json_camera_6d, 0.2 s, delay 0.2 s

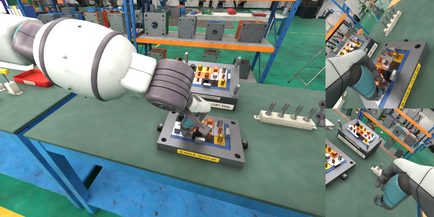R 416 45 357, 0 79 61, 11 -61 79, 23, tips 21 37 153, 33 79 155, 9 80 155. L 88 69 507, -11 68 72, -72 45 -53, 3, tips 21 -40 153, 24 -72 155, 9 -55 79. Base. Camera 426, 0 -79 -61
{"right": {"position": [0.416, 0.045, 0.357], "rotation": [-0.994, -0.067, 0.089, 0.112, -0.607, 0.787], "gripper": 0.023, "thumb": [0.021, 0.037, 0.153], "index": [0.033, 0.079, 0.155], "middle": [0.009, 0.080, 0.155]}, "left": {"position": [0.088, 0.069, 0.507], "rotation": [0.684, 0.579, -0.444, -0.721, 0.445, -0.531], "gripper": 0.003, "thumb": [0.021, -0.040, 0.153], "index": [0.024, -0.072, 0.155], "middle": [0.009, -0.055, 0.079]}, "base": [0.000, 0.000, 0.000]}

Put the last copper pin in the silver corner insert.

{"right": {"position": [0.416, 0.045, 0.357], "rotation": [-0.994, -0.067, 0.089, 0.112, -0.607, 0.787], "gripper": 0.023, "thumb": [0.021, 0.036, 0.153], "index": [0.033, 0.079, 0.155], "middle": [0.009, 0.080, 0.154]}, "left": {"position": [0.072, 0.017, 0.502], "rotation": [0.761, 0.528, -0.378, -0.637, 0.496, -0.591], "gripper": 0.011, "thumb": [0.021, -0.036, 0.153], "index": [0.023, -0.080, 0.155], "middle": [0.009, -0.054, 0.090]}, "base": [0.000, 0.000, 0.000]}
